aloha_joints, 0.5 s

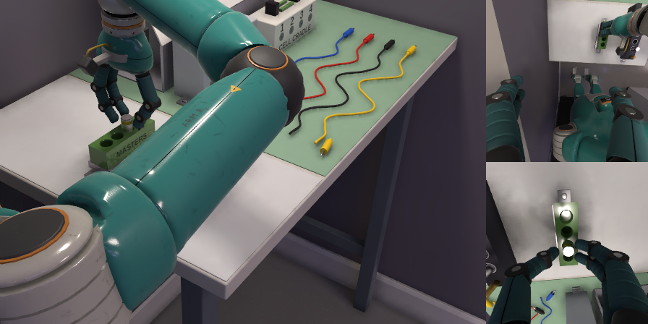R joints 113 26 -65 80 91 -96 -12, 493 72 70, 1 5 -100, 0 100 5, 23, tips 0 -21 146, 12 20 146, -12 19 146. L joints 168 -11 101 97 -134 -115 29, 366 242 366, 0 0 -100, 0 -100 0, 126, tips 0 75 145, 12 -74 147, -12 -74 147. Torso joints 416. Camera -134 -535 612, 68 43 -59, 55 -83 3
[2.934, -0.185, 1.756, 1.692, -2.332, -2.009, 0.513, 1.00, 0.000, 0.075, 0.145, 0.012, -0.074, 0.147, -0.012, -0.074, 0.147, 1.965, 0.462, -1.140, 1.390, 1.581, -1.681, -0.218, 0.18, 0.000, -0.021, 0.146, 0.012, 0.020, 0.146, -0.012, 0.019, 0.146, 0.416]

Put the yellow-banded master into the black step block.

[2.934, -0.184, 1.756, 1.692, -2.332, -2.009, 0.513, 1.00, 0.000, 0.075, 0.145, 0.012, -0.074, 0.147, -0.012, -0.074, 0.147, 1.956, 0.464, -1.143, 1.398, 1.574, -1.674, -0.217, 0.11, 0.000, -0.016, 0.146, 0.012, 0.016, 0.146, -0.012, 0.014, 0.147, 0.416]
